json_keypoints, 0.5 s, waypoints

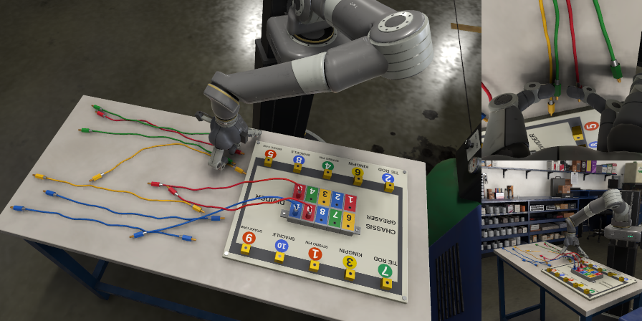R 283 -306 12, -1 0 -100, -69 72 1, 19, tips 0 -24 158, 30 125 157, 0 18 158, -30 123 158. Base. Camera 910 -408 919, -55 12 -83, 22 97 0
{"arm": {"points": [284.0, -305.8, 131.6, 296.8, -319.7, 11.5, 269.6, -291.6, 11.7], "thumb": [0.0, -24.0, 157.9], "index": [30.3, 124.8, 156.7], "middle": [0.0, 18.4, 157.8], "ring": [-30.3, 123.3, 158.3]}, "base": [0.0, 0.0, 0.000]}

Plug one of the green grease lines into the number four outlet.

{"arm": {"points": [279.9, -299.9, 125.5, 288.7, -309.5, 4.6, 261.8, -281.7, 6.7], "thumb": [0.0, -19.9, 158.0], "middle": [0.0, 18.3, 161.2], "ring": [-30.3, 125.0, 156.9]}, "base": [0.0, 0.0, 0.001]}
